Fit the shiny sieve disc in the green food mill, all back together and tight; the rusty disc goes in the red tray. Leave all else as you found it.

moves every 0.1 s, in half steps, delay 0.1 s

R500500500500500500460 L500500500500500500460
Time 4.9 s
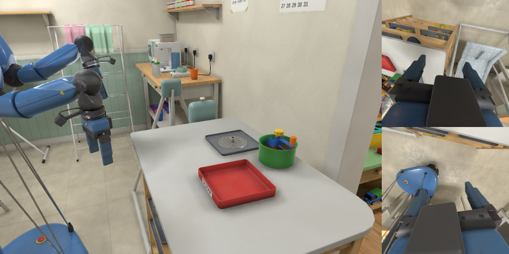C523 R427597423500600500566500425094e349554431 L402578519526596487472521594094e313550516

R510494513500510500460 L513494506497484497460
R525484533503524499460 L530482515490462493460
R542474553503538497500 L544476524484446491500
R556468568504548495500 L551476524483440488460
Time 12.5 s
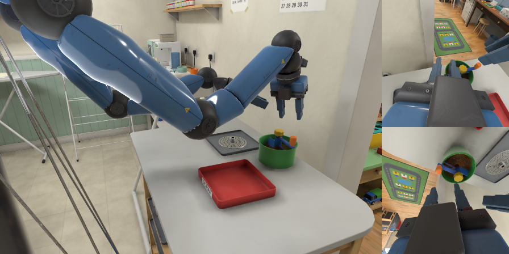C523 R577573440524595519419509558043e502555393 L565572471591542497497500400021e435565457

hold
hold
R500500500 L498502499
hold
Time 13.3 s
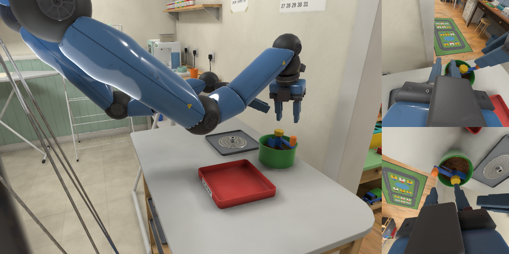C523 R575579445514598511416506554043e505551398 L568579469591542499499500400021e437565456

R489552536482490523500 L528564486500494500500
R491550526486494518500 L526562485500494500500
R492544514493496510500 L522556490
R496538505498498504500 L518550495
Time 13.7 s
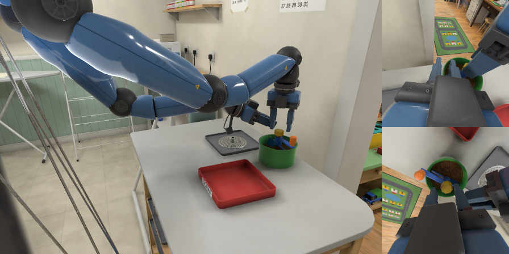C523 R573589451501600500413501549043e508543404 L573591466591542502503500400021e440562454

R498524499 L513542499
L509534500
R500500500 L502520501
L500506500
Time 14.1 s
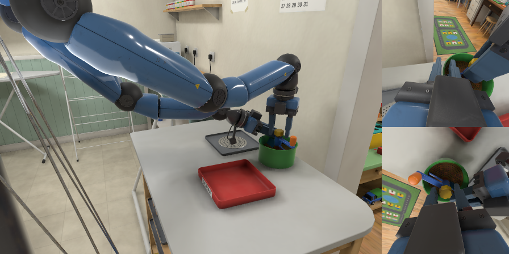C523 R573594451500600500413500549043e508542404 L576600466591542502503500400021e445558454

hold
hold
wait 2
R500500500500500500460 L499500502500500500478
R500500500500500500460
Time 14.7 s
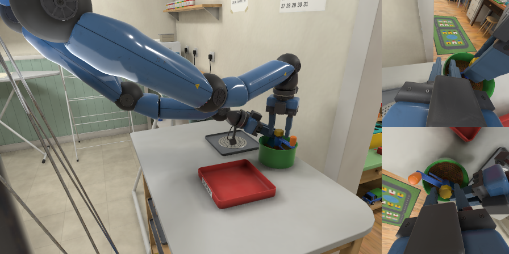C523 R573593451500600500413500549043e508542404 L576600466591542502503500400021e446557454

R498498499500500500460
R498498499
R500500500
R499500502500500500490
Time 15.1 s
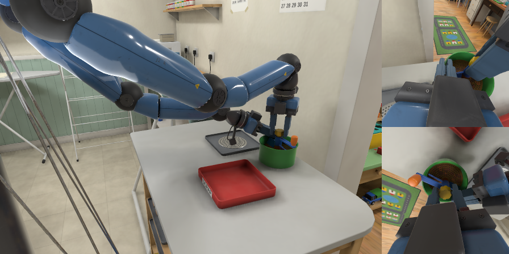C523 R573593451500600500413500549031e508542404 L576600466591542502503500400006e446557454

R497500501500486500490
R497500501500444500490
R497500501500406500500
R497500501500392500500
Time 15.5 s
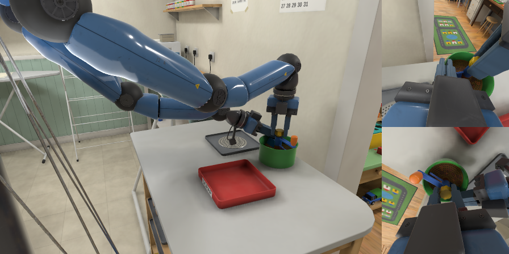C523 R573593451500600500405500532030e508542404 L576600466591542502503499400006e445557454

R497500501500390500500 L501498498502500501500
R497500501500388500500
R497500501500388500500
R495500502500388500500
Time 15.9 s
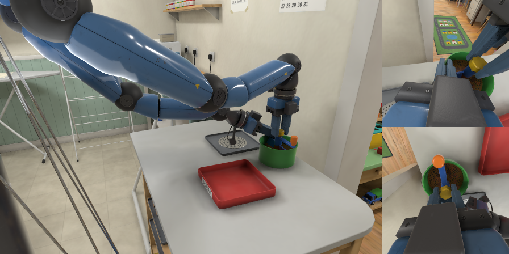C523 R573593451500600500412500453030e508542404 L576600466591542502503500400006e445558454

R495500502499390502500
R496502500499390502500
R496502500499388502500
R496500500499388502500
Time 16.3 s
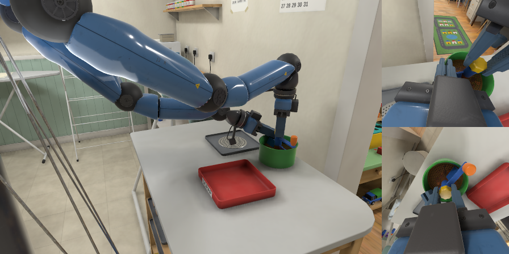C523 R573593451501600500476500403030e508542404 L576600466591542502502500400006e445558454

R494502499499388502500
R494502499499390502500
R494500498499390502500
R494502498499388502500
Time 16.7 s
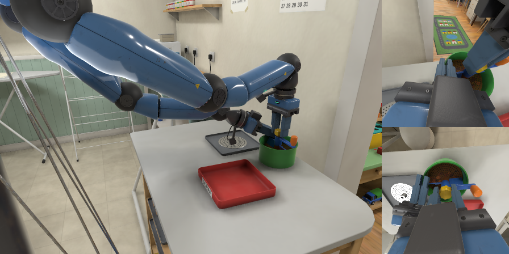C523 R573593451501600500556500417030e508542404 L576600466591542502502500400006e445558454

R496502498499388502500
R496502498499388502500
R497502497499390502500
R497500497499390502500
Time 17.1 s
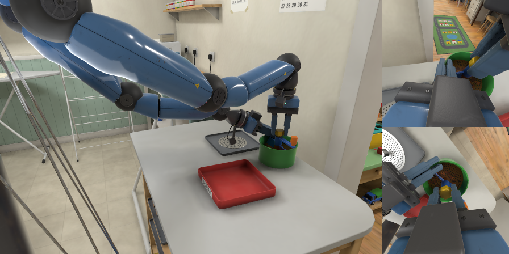C523 R573593451501600501599500486030e508542404 L576600466590543502502500400006e445557454

R497500497498390499500
R497500497498390499500
R499500497499390502500
R499500497499390502500
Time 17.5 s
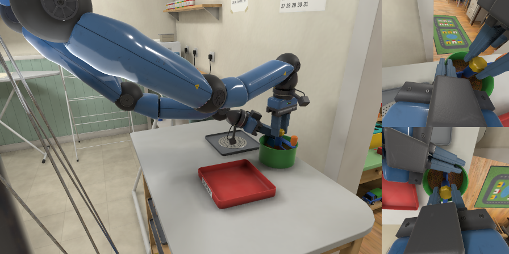C523 R573593451501600500577499564030e508543404 L576600466590543502502500400006e445557454

R499500497500390500500
R499500497500390500500
R501500498498404499500
R500500500498446499500
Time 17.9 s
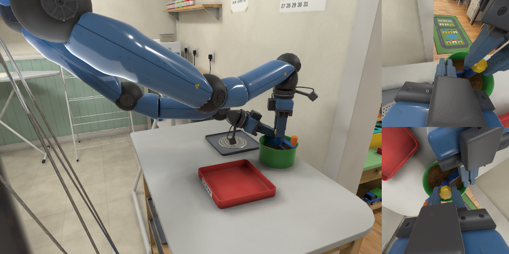C523 R573593451500600501504499600030e508542404 L576600466590543502502500400006e446557454

R500500500500482500500
hold
hold
R500500500500502500512
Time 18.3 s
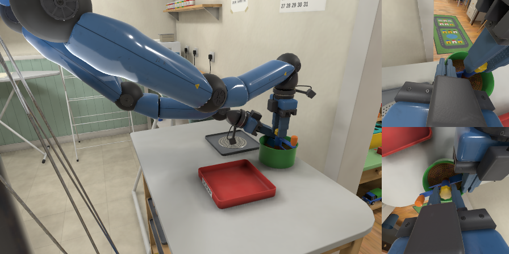C523 R573593451500600500480500598030e508542404 L576600466590543502502500400006e446557454

hold
hold
hold
hold
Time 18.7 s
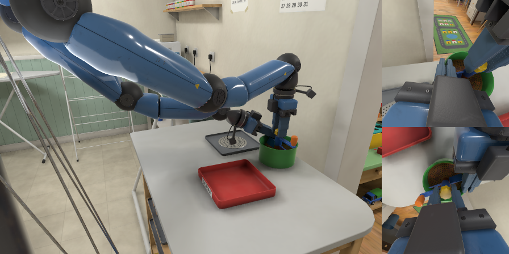C523 R573593451500600500480500598033e508542404 L576600466590543502502500400006e446557454

L500500500
R500500500500514500500
R501500498500554500500
R501498498500592500500
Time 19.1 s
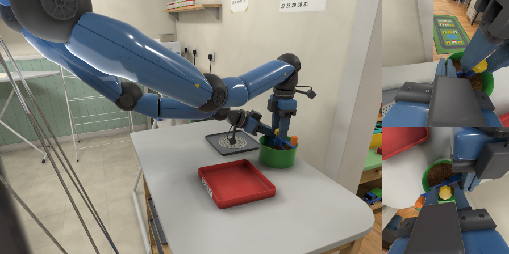C523 R573593451500600500490500600042e508542404 L576600466590543502502500400006e446557454

R498498499500608500500
R498500499500610500500
R500500500500610500500
R500500500500608500500
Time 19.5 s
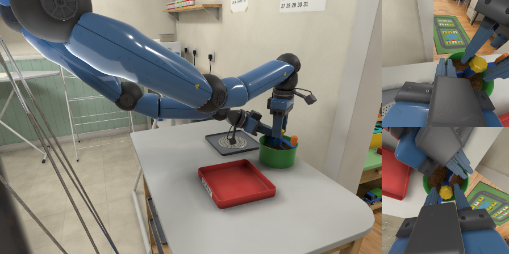C523 R573593451500600500565500576042e508543404 L576600466590543502502500400006e446557454

R500500500499608502500
R501500498499610502500
R501498498500610500500
R498500499500608500500
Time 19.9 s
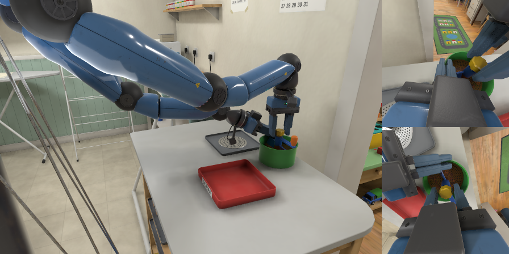C523 R573593451500600500600500503042e509542404 L576600466590543502502500400006e446557454

R500500500500610500500
R500498500500610500500
R500498500500608500500
R500500500500608500500
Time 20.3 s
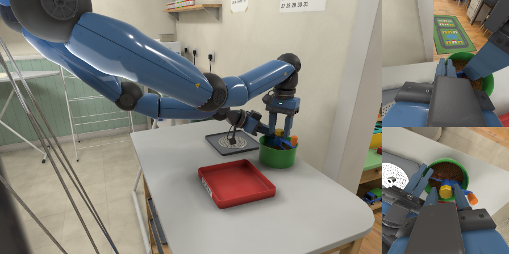C523 R573593451500600500570500428042e508542404 L576600466590543502502500400006e446557454

R501500498500610500500
R501500498500610500500
R500500500500610500500
R500498500500610500500
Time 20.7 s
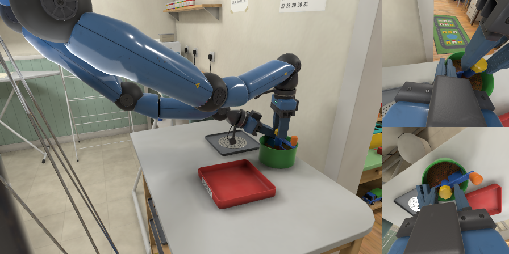C523 R573593451500600500483500401042e509542404 L576600466590543502502500400006e446557454

R498498499500610500500
R498500499500610500500
R500500500500608500500
R501500498500608500500
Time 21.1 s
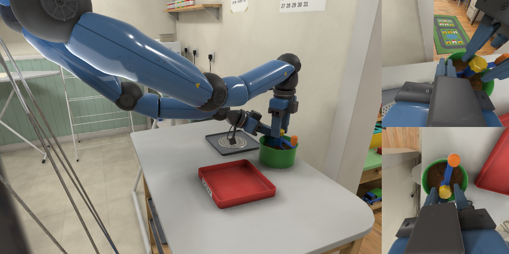C523 R573593451500600500422500438042e509542404 L576600466590543502502500400006e446557454

R501500498500610500500
R500500500500610500500
R500498500501610498500
R500498500500596500500
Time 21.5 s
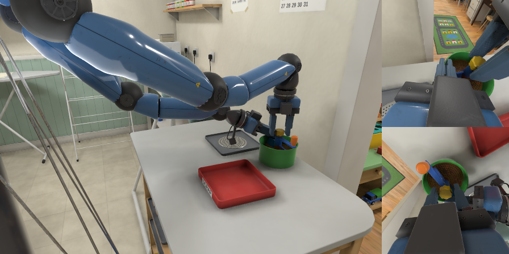C523 R573593451500600500401500516042e509541404 L576600466590543502502500400006e446557454

R498500499500554500500
hold
R500500500500502500500
hold
